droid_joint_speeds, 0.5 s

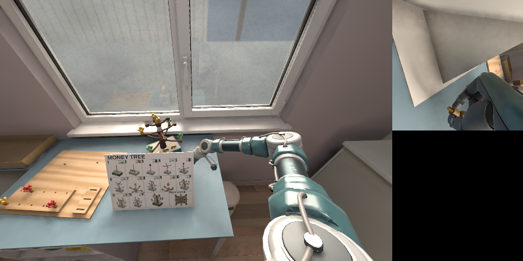R joints 62 58 -94 84 120 -29 -102, 561 -229 947, 45 -3 -89, 1 100 -3, 2, tips 15 35 124, 16 59 125, 6 45 63, -10 43 56, -22 41 51. Torso joints 885. Base. Head -30 40. Camera 127 -48 1616, 66 -38 -64, -50 -87 0

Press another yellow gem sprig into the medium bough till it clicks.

[0.33, 0.12, -0.48, 0.29, -0.81, 0.33, 1.18, 1.00, 0.000, 0.000, 0.000, 0.000, 0.000, 0.000, 0.000, 0.000, 0.000, 0.000, 0.000, 0.000, 0.000, 0.000, 0.000, 0.000, 0.000, 0.000, 0.000, 0.00, 0.00]
